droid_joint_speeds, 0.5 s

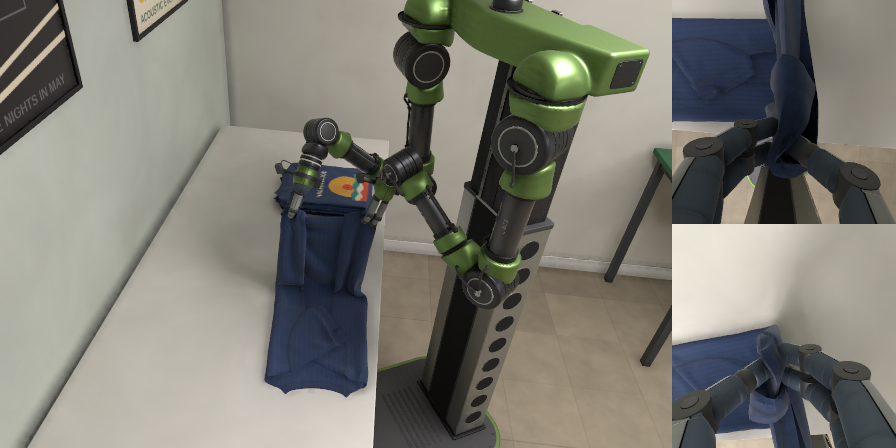R joints 10 -12 140 33 -98 115, 419 -233 292, 26 -14 -96, -46 -89 0, 2, tips 0 -16 144, 12 3 146, -12 2 146. L joints -66 -6 135 21 -91 129, 226 -136 292, 26 -14 -95, -46 -89 0, 1, tips 0 6 145, 12 -12 147, -12 -13 146. Torso joints 755. Base. Camera 813 953 1175, -33 -73 -59, -93 37 5

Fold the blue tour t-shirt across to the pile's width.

[-0.14, 0.03, -0.03, -0.08, 0.06, 0.09, 1.00, 0.000, 0.000, 0.000, 0.000, 0.000, 0.000, 0.000, 0.000, 0.000, 0.11, -0.06, 0.05, 0.07, -0.03, -0.08, 1.00, 0.000, 0.000, 0.000, 0.000, 0.000, 0.000, 0.000, 0.000, 0.000, 0.000, 0.000, 0.000, 0.000]
